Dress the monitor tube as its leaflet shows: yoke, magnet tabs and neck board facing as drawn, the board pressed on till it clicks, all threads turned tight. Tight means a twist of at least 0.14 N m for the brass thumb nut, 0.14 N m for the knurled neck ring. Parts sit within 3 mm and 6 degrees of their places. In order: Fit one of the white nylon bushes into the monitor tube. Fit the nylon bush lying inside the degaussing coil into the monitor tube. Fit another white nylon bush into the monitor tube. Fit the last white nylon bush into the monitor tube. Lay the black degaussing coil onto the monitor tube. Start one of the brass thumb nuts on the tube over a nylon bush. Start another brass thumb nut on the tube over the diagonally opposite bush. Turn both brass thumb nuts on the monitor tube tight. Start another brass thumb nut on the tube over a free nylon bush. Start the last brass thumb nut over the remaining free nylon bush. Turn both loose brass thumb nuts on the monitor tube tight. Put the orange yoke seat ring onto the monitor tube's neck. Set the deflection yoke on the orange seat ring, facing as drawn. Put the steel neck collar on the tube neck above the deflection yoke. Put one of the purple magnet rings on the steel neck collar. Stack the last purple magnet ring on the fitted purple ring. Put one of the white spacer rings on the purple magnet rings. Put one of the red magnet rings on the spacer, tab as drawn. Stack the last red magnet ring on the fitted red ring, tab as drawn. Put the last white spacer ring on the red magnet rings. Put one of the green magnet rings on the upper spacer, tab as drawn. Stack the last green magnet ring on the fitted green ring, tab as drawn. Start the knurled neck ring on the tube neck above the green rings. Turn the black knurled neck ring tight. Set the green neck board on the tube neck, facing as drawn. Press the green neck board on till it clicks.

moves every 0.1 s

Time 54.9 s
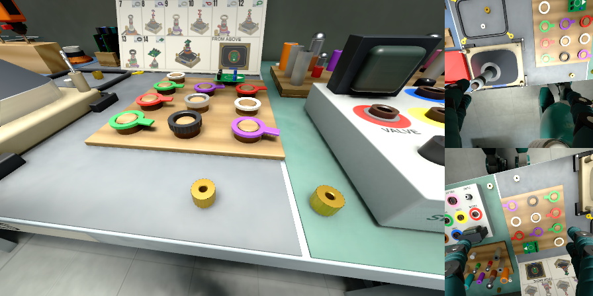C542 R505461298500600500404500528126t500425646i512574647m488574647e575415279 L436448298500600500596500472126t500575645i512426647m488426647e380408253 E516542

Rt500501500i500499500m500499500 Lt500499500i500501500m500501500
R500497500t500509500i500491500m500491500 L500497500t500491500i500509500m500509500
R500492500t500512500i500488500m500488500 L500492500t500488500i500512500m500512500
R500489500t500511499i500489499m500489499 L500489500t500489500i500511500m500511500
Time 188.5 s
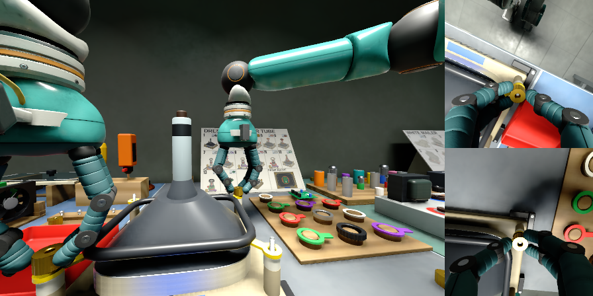C502 R509525332500600500596500528016t500483646i512515646m488516647e580459310 L459524282500600500413500451016t500518646i512484646m488485646e386455274 E493502

Lt500501499
R500500500500496500500i500502500 L500500500501496500500m500498500
R500498499500476500500t500499500m500501500 L500498500501477500500t500501500i500499500e501494499
R500496499500456500500 L500496500500455500500i500499500
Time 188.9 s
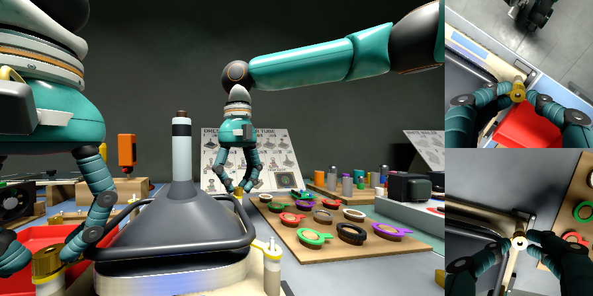C502 R509525331501600500586500550020t500481645i512518646m488518646e580460310 L459524282500600501427500432019t500519645i512483646m488483646e386455274 E493502

R501497499500447500500e500500500 L500497500500445500500m500499500
R501500500500445500500 L501499499500444499500
R501500500500444500500 L501499499500444499500e502495499
R501500500500444500500 L501500500500444500500
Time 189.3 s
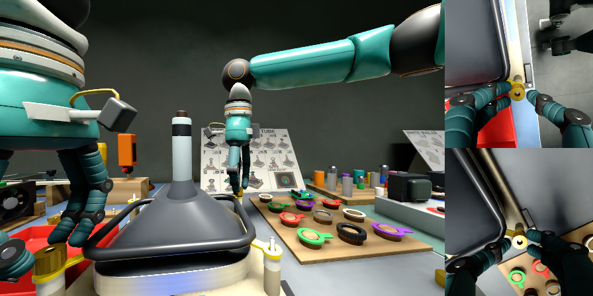C502 R509524331501600500521500598020t500481645i512518646m488518646e580460310 L460523282500600500503500400020t500519645i512482646m488482646e386452274 E493502

R501500500500444500500e501502500 L501500501500444500500e501495500
R501500500499444500500 L501500501500444499500
R500499500499444500500 L500500500500443500500e500494499
R500500500500445500500 L500500500500443500500
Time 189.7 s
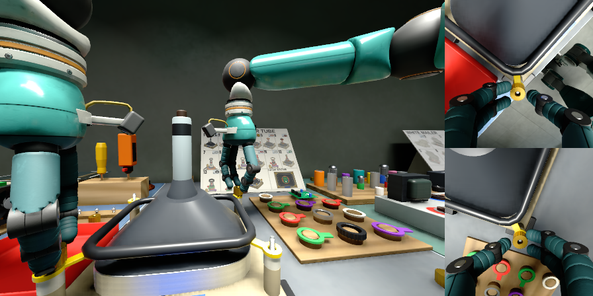C502 R510524331500600499442501581020t500481645i512518646m488518646e581462310 L460523282500600500577500436020t500519645i512482646m488482646e387450274 E493502

R501500501500445500500 L501500501501444500500
R501501501500444500500e501502500 L500500501500444500500e502496500
R500500501500444501500 L500500501500444500500
R500499501500444500500 L500500501500444500500e500495499
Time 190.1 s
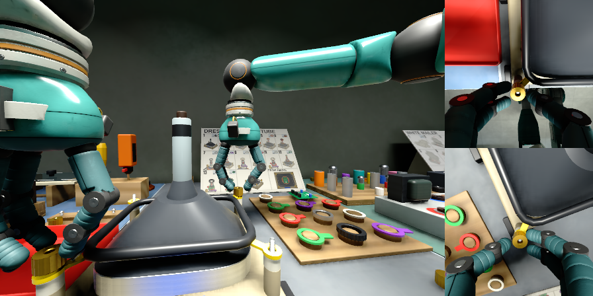C502 R510524332500600500401500511020t500481645i512518646m488518646e581464310 L460523282500600500599500514020t500519645i512482646m488482646e388449274 E493502

R500500501500444500500 L500500501500444499500
R500500501500445500500e499501500 L500499501501443499500e501496498
R500500500500445500500 L500500500501443500500
R499500500500444500500 L499500500500444500500e502494499
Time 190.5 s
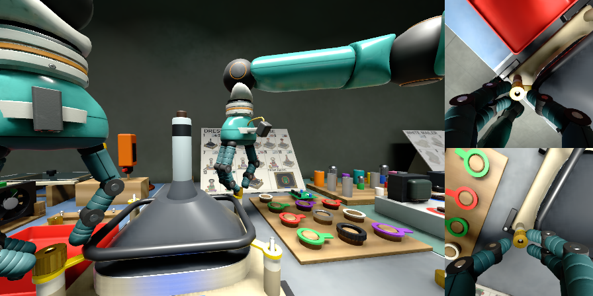C502 R510524332500600500425500434020t500481645i512518646m488518646e581465310 L460523282500600500555500584020t500519645i512482646m488482646e388447273 E493502

R499501500500444500500 L499500500500444500500
R499500501500444500500 L499500501500444500500
R499502500500444500500e499501501 L499502500500444499500e502497499
R499503500500448500500t500503500i500497500m500497500 L499503500500447499500t500496500i500503500m500503500
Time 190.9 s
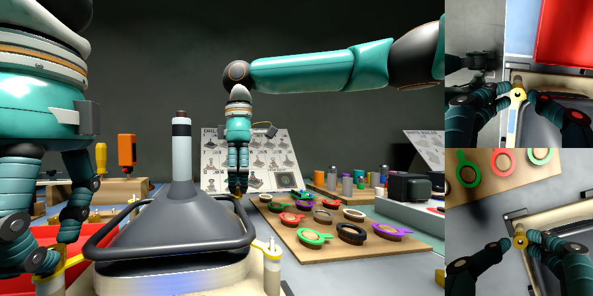C502 R509525332500600500498500400020t500481645i512518646m488518646e580466310 L459524282500600500474500597020t500519645i512482646m488482646e388445273 E493502

R500502500500464500500t500504500m500496500 L499502500500463500500t500495500i500504500m500504500
R500501500500482500500t500504500i500496500m500496500 L500501500500481500500i500504500
R500500500500493500500t500499500i500496500m500496500 L500500500500493500500t500501500i500504500m500504500
Ri500499500m500501500 Lt500501500i500499500m500504500
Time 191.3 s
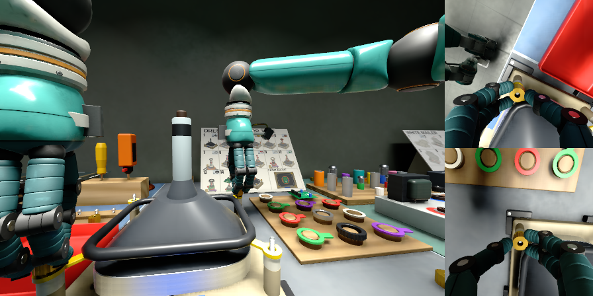C502 R509525332500600499524499403015t500483645i512515646m488515647e580467310 L459524282500600500450500586014t500517646i512485647m488486646e388445273 E493502

Rt500506498i500497499m500496499 Lt500499500i500501500m500499500
Rt500513495i500492497m500491497 Lt500491497i500505498m500503498
R500500500500504500500t500512496i500493497m500492497 L500501500500504500500t500488496i500507498m500506498
R500500500500523500500 L500501500500523500500t500488495i500508497m500508497e501499500
R501500500500544500500i500493497m500492497 L501500500500545500500i500509497m500508497
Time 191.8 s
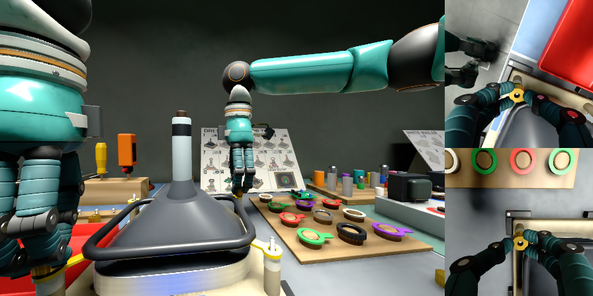C502 R509525332500600499510499401012t500485645i512513646m488514646e580467310 L459524282500600500463500593010t500514645i512487646m488487646e388445273 E493502

R501500500500554500500m500491497e502495499 L501500499500555500500t500489495m500508497
R500500499500556500500t500510496 L501500499500556501500t500488495i500510496
R500500499500556500500m500490496 L501500499500556501500t500486494i500511495m500508497e500502502
R499500499500553500500t500512495m500488495 L500500499500554500500t500485493i500513495m500509497
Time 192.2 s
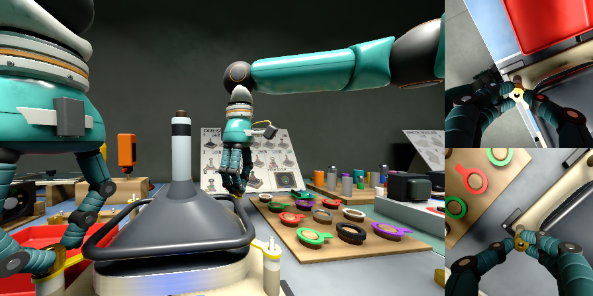C502 R510525332500600499434500425009t500486645i512509644m488516647e581466310 L460524282500600500543500590009t500514645i512485646m488489645e388447273 E493502

R498499501500541500500t500513494m500484493 L499500499500541500500t500484493i500515494
R498499501500527500500t500513494i500499500m500482493 L498500501500527501500i500517493m500504498
R498499502500520500500t500514494m500481493 L498500501500521501500t500484493i500518493m500502499
R498499502501519500500i500502502 L498500501500519500500
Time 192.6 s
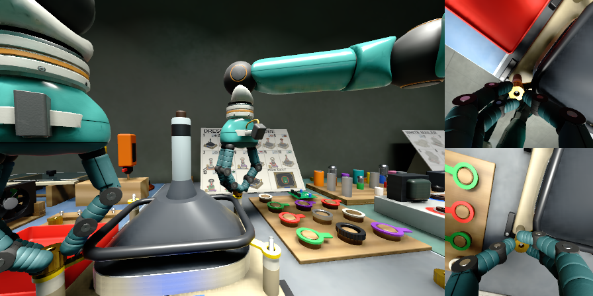C502 R510525331500600499407500463007t500487644i512505643m488516647e581466310 L460524282500600500580500560007t500513645i512484647m488494644e388448274 E493502

R499500501500495500500m500481492 L499500500500495500500
L499500501m500499500
hold
hold
hold
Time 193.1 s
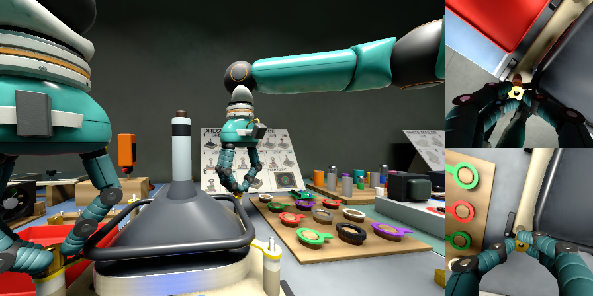C502 R510525331500600499409500459007t500487644i512506644m488516647e581466310 L461524282500600500577500563007t500513645i512484647m488493644e388449275 E493502

L498500500500522500500e498499498
L497500500500545500500
L496500501500554500500i500520492m500499501
Ri500503501m500480491 L496500503500552500500m500496502e495502497
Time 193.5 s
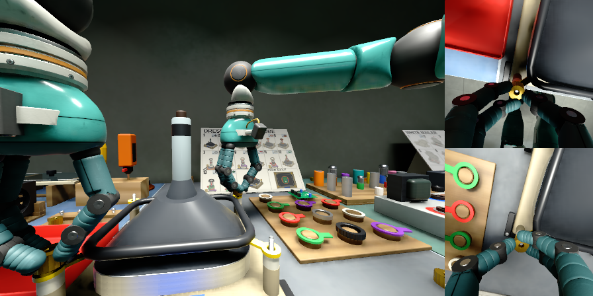C502 R510525331500600499409500459007t500487644i512506644m488516647e581466310 L460524281500600500599500515006t500512645i512484647m488496643e387450274 E493502

L497500503500539500500
L498500503501526500500i500521491m500493503
L500501501500488500500
Lm500491504
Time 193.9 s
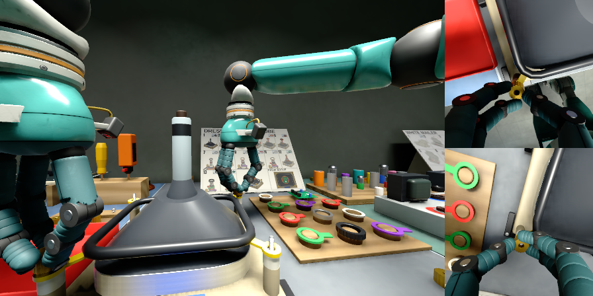C502 R510525331500600499409500459007t500487644i512506644m488516647e581466310 L460524281500600500599500488005t500512645i512483647m488497643e387450274 E493502

hold
Lm500496502
Lm500500499
Rt500507497i500501501m500490496 Lt500492497i500511496m500501500
Rt500499500i500499500m500499500 Lt500499500i500500501
Rt500498500i500502500m500501500 Lt500501500i500499500m500498500
Rt500498500i500504500m500502500 Lt500503500i500498500m500497500
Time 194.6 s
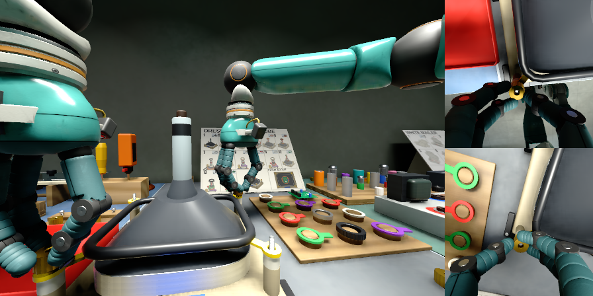C502 R510525331500600499409500459010t500485645i512506643m488518647e581466310 L460524281500600499600500495010t500514645i512481648m488492645e387450274 E493502

Rt500497500i500506501m500503500 Lt500504499i500497499m500495500
Rt500497500i500506501m500504500 Lt500506500i500495499m500490501
Ri500507502 Li500497499m500488501
R499500501i500507502 Li500501500m500489502
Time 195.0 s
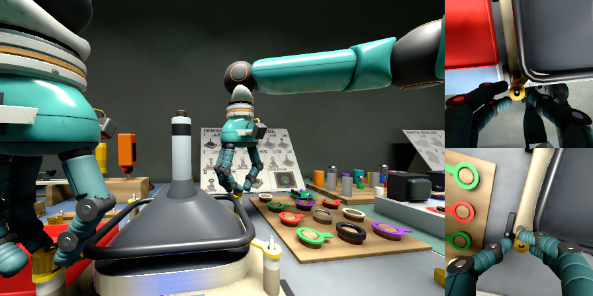C502 R511525331501600499409500459016t500482645i512508643m488521647e581466310 L460524281500600499600500495023t500520645i512478647m488482646e387450274 E493502

R499500501i500508502m500499500 Li500502500m500496501
Ri500508502 Lt500501500
hold
Rt500499500i500503501 Lm500501500
Rt500498500i500503501
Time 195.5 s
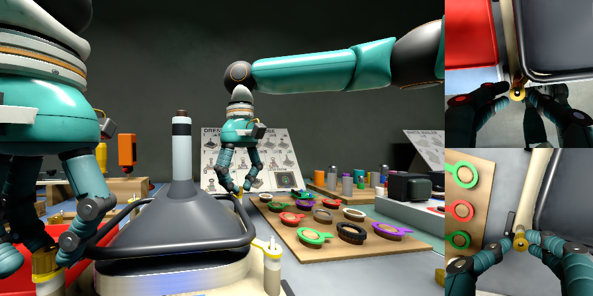C502 R510525331500600499409500459021t500481645i512517645m488520647e581466310 L460524281500600499600500495024t500521645i512480647m488480646e387450274 E493502

Ri500503501
hold
R500495500t500498501i500503501m500501500 L500494500t500501500i500499500m500499500
R500487500 L500485500
R509481503500503500500 L500474500
